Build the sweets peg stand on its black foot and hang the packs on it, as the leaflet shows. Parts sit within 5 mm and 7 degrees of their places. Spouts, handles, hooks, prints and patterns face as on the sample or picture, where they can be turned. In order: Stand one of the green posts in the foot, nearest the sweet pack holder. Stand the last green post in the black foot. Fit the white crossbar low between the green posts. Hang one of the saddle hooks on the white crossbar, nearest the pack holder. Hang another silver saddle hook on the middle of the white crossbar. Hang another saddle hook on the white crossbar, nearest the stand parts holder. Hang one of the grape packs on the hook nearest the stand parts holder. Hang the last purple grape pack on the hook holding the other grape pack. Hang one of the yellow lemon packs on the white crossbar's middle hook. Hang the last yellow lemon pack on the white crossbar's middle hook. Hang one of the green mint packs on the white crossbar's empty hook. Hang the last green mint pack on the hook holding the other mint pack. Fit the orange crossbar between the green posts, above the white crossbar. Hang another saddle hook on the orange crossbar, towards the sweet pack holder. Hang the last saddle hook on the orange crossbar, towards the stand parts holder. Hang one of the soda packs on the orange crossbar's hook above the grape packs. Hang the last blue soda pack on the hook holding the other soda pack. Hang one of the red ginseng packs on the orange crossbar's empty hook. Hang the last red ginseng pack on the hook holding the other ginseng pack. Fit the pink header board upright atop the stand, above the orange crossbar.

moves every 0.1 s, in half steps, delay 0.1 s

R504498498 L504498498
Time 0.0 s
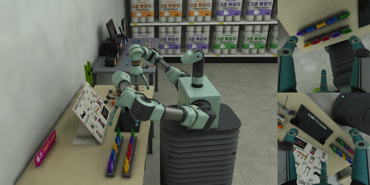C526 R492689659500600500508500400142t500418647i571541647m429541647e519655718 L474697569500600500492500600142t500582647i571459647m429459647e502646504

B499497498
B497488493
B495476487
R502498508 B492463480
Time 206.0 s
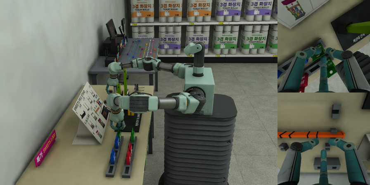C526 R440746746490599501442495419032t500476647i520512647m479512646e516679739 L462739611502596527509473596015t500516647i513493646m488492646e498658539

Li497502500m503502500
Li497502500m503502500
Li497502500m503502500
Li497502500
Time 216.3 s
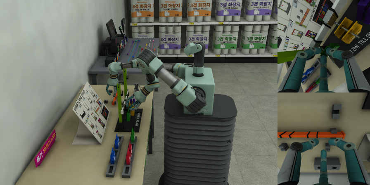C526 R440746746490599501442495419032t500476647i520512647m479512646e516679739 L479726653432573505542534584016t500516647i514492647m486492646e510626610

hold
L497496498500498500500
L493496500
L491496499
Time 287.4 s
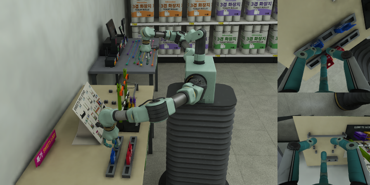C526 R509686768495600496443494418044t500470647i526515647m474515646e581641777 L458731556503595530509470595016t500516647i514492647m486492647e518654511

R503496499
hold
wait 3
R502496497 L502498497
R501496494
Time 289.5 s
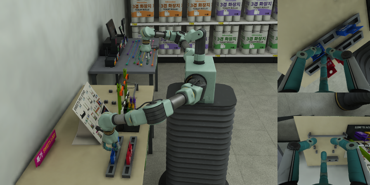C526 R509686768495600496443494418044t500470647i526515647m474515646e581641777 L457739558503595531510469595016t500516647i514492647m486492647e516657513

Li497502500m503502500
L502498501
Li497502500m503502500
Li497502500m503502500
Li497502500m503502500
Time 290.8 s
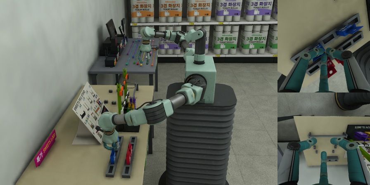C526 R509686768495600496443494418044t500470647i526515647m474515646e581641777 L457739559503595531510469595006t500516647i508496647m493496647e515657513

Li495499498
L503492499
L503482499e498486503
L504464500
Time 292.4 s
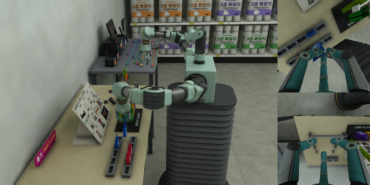C526 R509686768495600496443494418044t500470647i526515647m474515646e581641777 L476708593502596527509473596006t500516647i508495647m493496647e512638520

L550448614
L547450615497500501500e454450587
L546452617e457450595
L545452618e459450603
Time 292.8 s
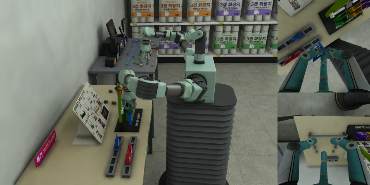C526 R509686768495600496443494418044t500470647i526515647m474515646e581641777 L483700612502597526509474596006t500516647i508495647m493496647e505630534

L544456620498500499500e462456610
L541458621e465460616
L538462621
L535466624500500500500
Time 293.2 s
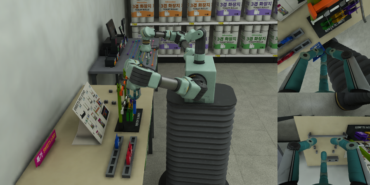C526 R509686768495600496443494418044t500470647i526515647m474515646e581641777 L490693633502597524509476597006t500516647i508495647m493496647e499622552

L532470625
L528474627499500502500
L526478628
L520486629497500501500
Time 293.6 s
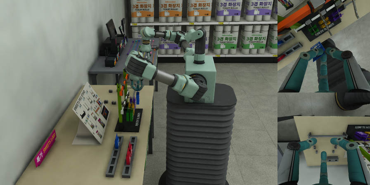C526 R509686768495600496443494418044t500470647i526515647m474515646e581641777 L495688654502597523509477597006t500516647i508495647m493496647e496618574

L515492631
L507502624
L498510612
L493514588
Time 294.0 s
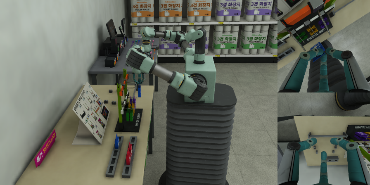C526 R509686768495600496443494418044t500470647i526515647m474515646e581641777 L496688676502598522509478597006t500516647i508495647m493496647e496619596

L492512562
L496508535
L498502515
L501500503
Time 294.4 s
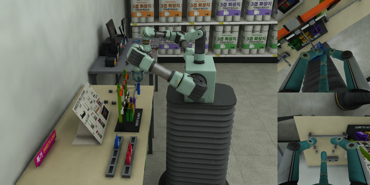C526 R509686768495600496443494418044t500470647i526515647m474515646e581641777 L495690687502598522509478597006t500516647i508495647m493496647e497622603

hold
hold
hold
hold
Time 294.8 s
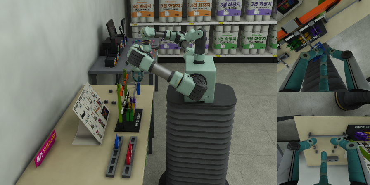C526 R509686768495600496443494418044t500470647i526515647m474515646e581641777 L495690687502597522509478597006t500516647i508495647m493496647e497622604

hold
L501496494
hold
hold
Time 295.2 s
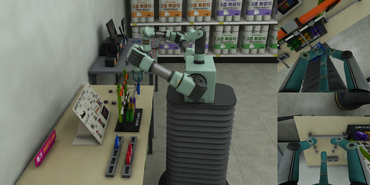C526 R509686768495600496443494418044t500470647i526515647m474515646e581641777 L495690687502597522509478597006t500516647i508495647m493496647e496622604

L502498497
hold
hold
L498498496500504500500
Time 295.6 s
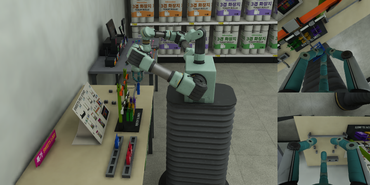C526 R509686768495600496443494418044t500470647i526515647m474515646e581641777 L494690687502597522509477597006t500516647i508495647m493496647e496622604

L493498496503510499500
L484498495505512499500
L479498497505512499500
L476498498
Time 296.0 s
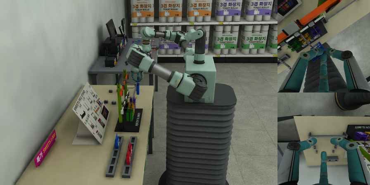C526 R509686768495600496443494418044t500470647i526515647m474515646e581641777 L493690687503597523513477596006t500516647i508495647m493496647e496623603

L475500499
L477504500
L478506501
L484508500
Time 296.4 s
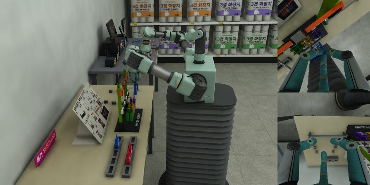C526 R509686768495600496443494418044t500470647i526515647m474515646e581641777 L488691687505597525516475596006t500516647i508495647m493496647e495626603

L489508498
hold
hold
L502500497
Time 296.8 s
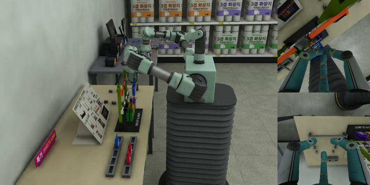C526 R509686768495600496443494418044t500470647i526515647m474515646e581641777 L486692688505597524516475596006t500516647i508495647m493496647e494627603

hold
hold
Li498501500m499500500
Li498502500
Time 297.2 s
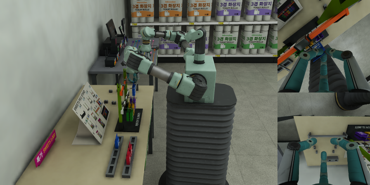C526 R509686768495600496443494418044t500470647i526515647m474515646e581641777 L486693688504597524516475596006t500516647i508495647m493496647e494627603

Li497502500e494518503
Li496502499m500498499e485538498
Li496501498m501498499e479556497
Li496501498m502497499e478562499
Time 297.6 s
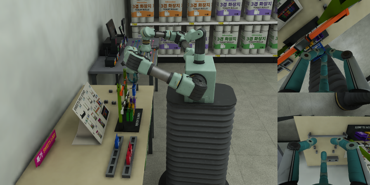C526 R509686768495600496443494418044t500470647i526515647m474515646e581641777 L486693688504597524516475596006t500516647i507497647m492497646e492631603

Li497499498e480564502
Li499500500m502498500
Li501500500m500501500e493534505
L504496498t500502500i502500500m498499500
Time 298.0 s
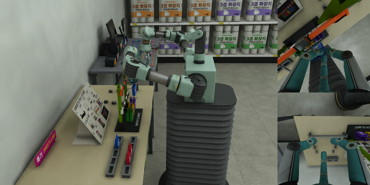C526 R509686768495600496443494418044t500470647i526515647m474515646e581641777 L486693687505597525516475596006t500516647i507496647m491496646e490638602

Lt500504500i503499500m497498500
L503490499t500503500i503498500
L503482502501502503500t500499500
L505472503497504512500m498498500
